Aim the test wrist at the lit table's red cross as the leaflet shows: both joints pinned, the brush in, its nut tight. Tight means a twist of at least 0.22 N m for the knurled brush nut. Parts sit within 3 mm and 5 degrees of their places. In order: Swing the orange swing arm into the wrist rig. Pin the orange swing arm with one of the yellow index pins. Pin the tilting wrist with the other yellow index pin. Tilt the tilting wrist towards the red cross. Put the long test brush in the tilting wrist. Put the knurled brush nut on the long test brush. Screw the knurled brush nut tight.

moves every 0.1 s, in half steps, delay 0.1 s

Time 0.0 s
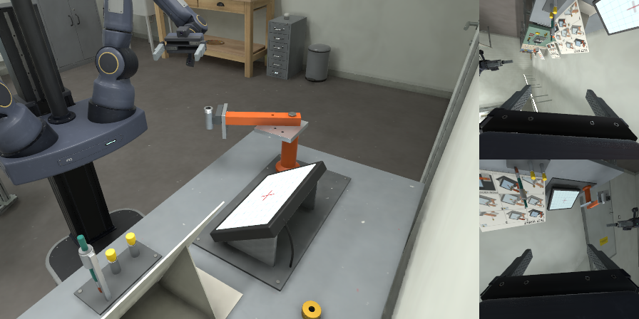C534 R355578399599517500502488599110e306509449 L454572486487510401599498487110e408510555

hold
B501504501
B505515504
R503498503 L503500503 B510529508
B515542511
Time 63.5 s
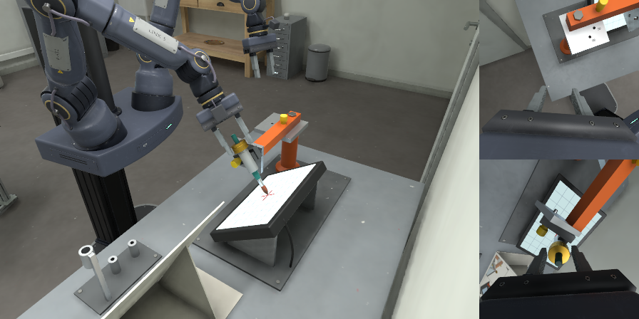C534 R500615432549581468587460530049e412521428 L521604530517595472415500447050e448513579

R499498501446410537500
R499500501445408535500
R497500500445408535500e501508487
R497500500443406537500
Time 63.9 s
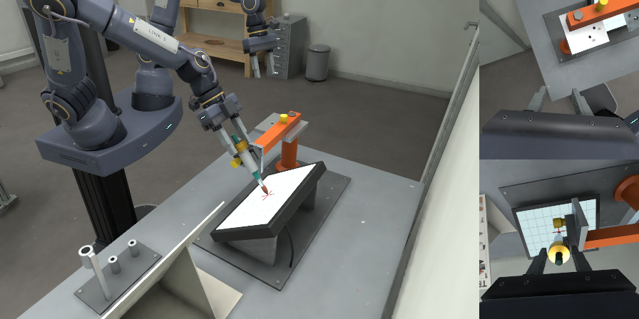C534 R500614432549581468553502585049e412521427 L521604530517595472415500447050e448513579

R499498499443408537500
R499498501443406537500
R499498501449414534500
R497498500467444521500
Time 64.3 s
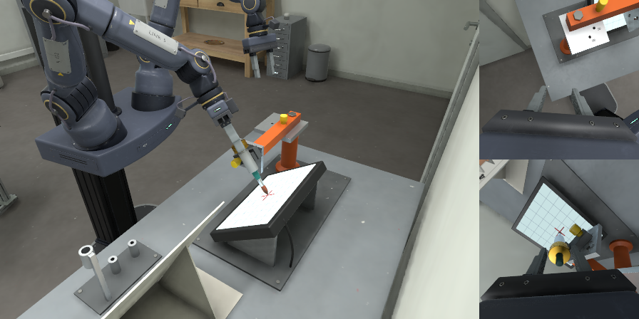C534 R500615432549581468485545588049e412522425 L521604530517595472415500447050e448513579

R499498499489480508500
hold
R499498501500500500482
hold
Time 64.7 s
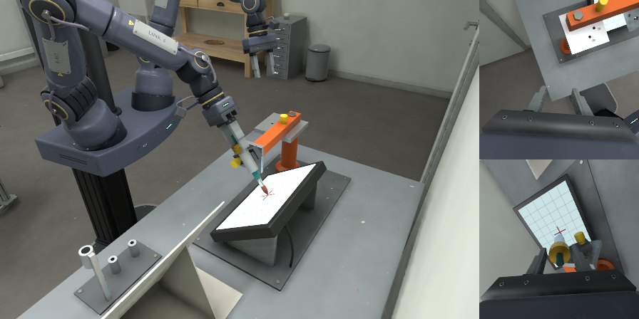C534 R500615432549581468460553574049e412523425 L521603530517595472415500447050e448513579

hold
hold
hold
hold
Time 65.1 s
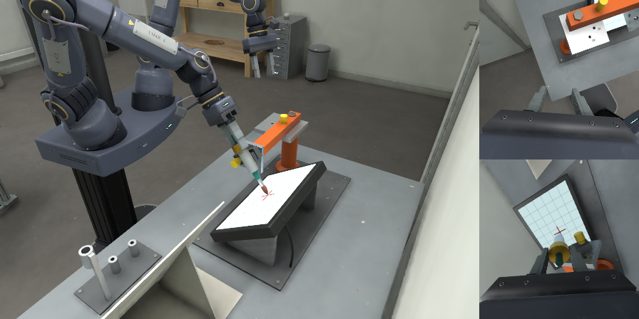C534 R500615432549581468460554574039e412523425 L521604530517595472415500447050e448513579

R499498499503506497500
R499498499523538486500
R499498499543572472500
R497498500552588465500
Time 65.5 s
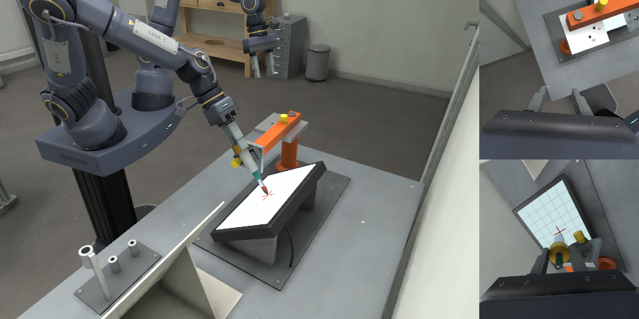C534 R500615432549581468470550581039e412522425 L521604530517595472415500447050e448513579

R497498500555592462500
R497498500555592462500
R497498500554592463500e501500501
R497498500557594463500
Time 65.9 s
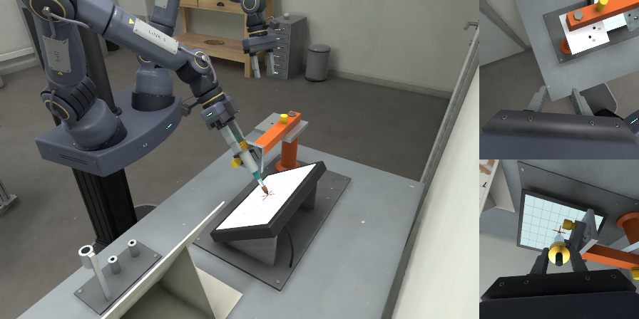C534 R500615432549581468537514592039e412522427 L521604530517595472415500447050e448513579

R497498500555592462500
R497498500554592463500
R497498500557592463500
R497498500557594463500
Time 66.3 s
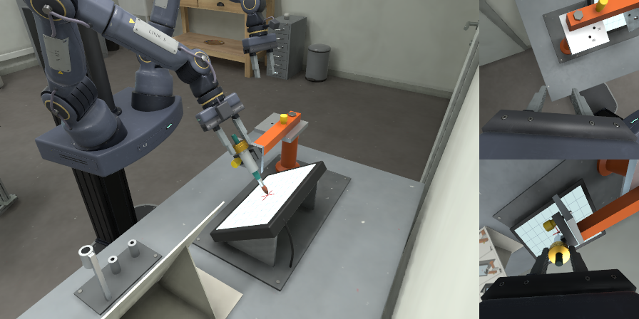C534 R500615432549581468583468546039e412521427 L521604530517595472415500447050e448513579

R497498500554592463500
R497498500554592463500
R497498500555592465500
R497498500557594463500e501500501
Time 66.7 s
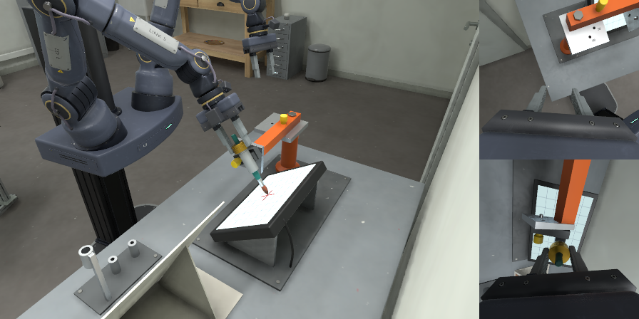C534 R500615432549581468577442471039e412520429 L521603530517595472415500447050e448513579

R497498500555592462500
R497498500555594462500
R497498500555592465500
R499498499557592463500
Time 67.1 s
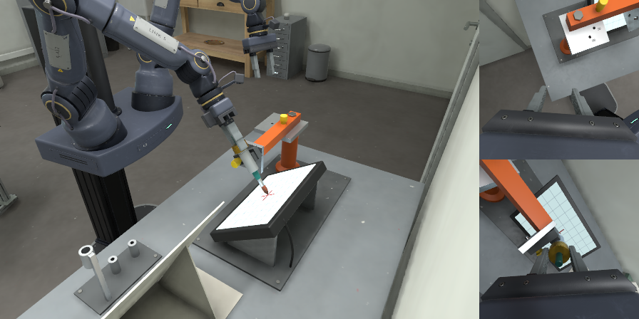C534 R500615432549581468521453414039e412520430 L521604530517595472415500447050e448513579

R499498499557594463500
R497498500555594462500
R497498500555594462500
R497498500555592462500e500500503
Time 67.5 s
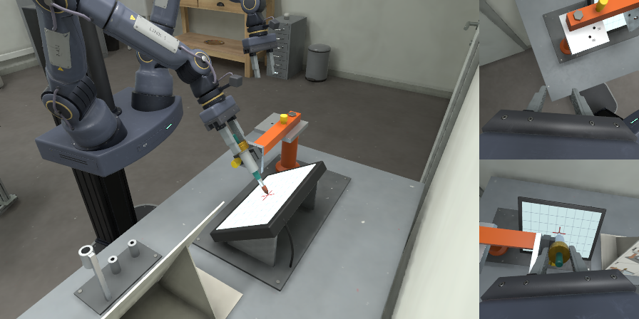C534 R500615432549581468453494412039e412519432 L521604530517595472415500447050e448513579

R497498500555592465500
R497498500557594463500
R497498500555594462500
R497498500555594462500
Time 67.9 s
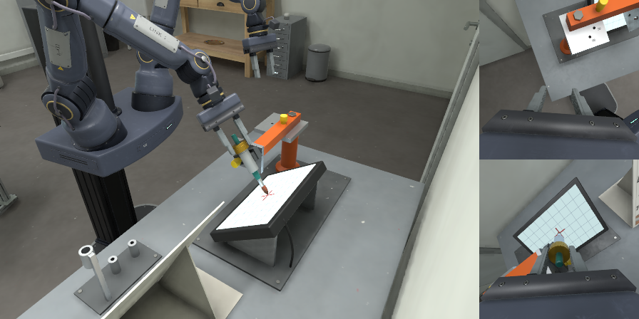C534 R500615432549581468414538465039e412519433 L521604530517595472415500447050e448513579

R497498500552588465514
R497498500534556477510
R497498500513522490500
hold
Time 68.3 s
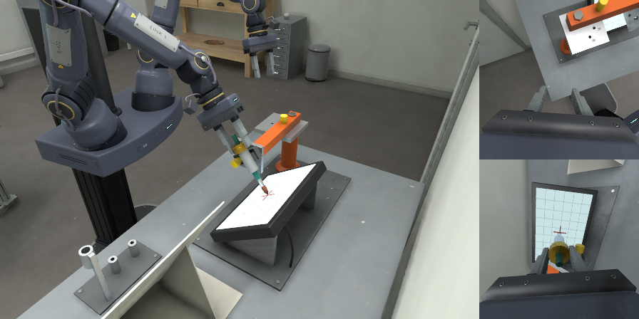C534 R500615432549581468424558530039e412518435 L521604530517595472415500447050e448513579

hold
hold
hold
hold
R497498500500500500506
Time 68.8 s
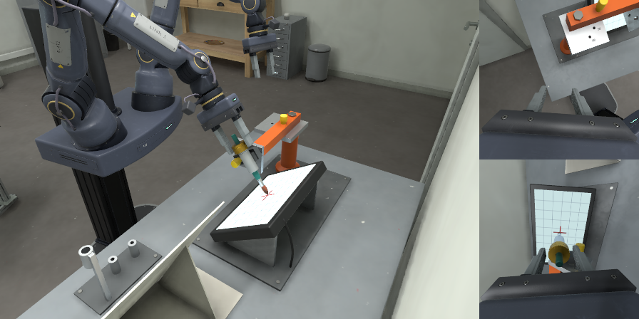C534 R500615432549581468425558532053e412518435 L521604530517595472415500447050e448513579

hold
hold
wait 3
R500500500479464516500
R500500500456426530500
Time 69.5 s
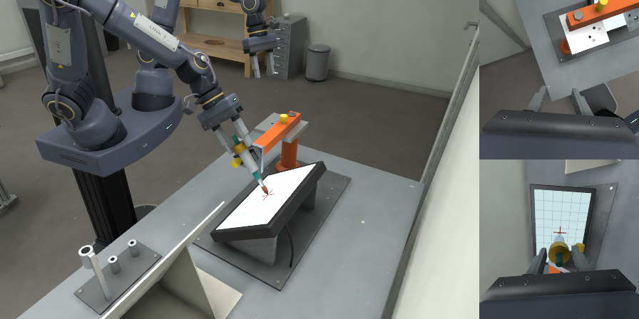C534 R500615432549581468424558529049e412518435 L521604530517595472415500447050e448513579

R497500500446408537500
R497498500445408535500
R497498500445408535500
R497498500443408537500
